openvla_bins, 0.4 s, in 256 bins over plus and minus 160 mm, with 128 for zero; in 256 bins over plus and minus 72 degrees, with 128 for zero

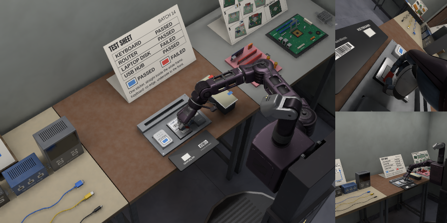R 82 71 1901, -1 60 80, -78 50 -38, 6, tips 14 26 91, 15 53 91, 5 36 62, -8 34 55, -18 33 49. Base. Camera 2430, -2 -57 -82

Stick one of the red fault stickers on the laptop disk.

123 131 126 129 127 128 20 128 128 128 128 128 128 128 128 128 128 128 128 128 128 128 128 128 128
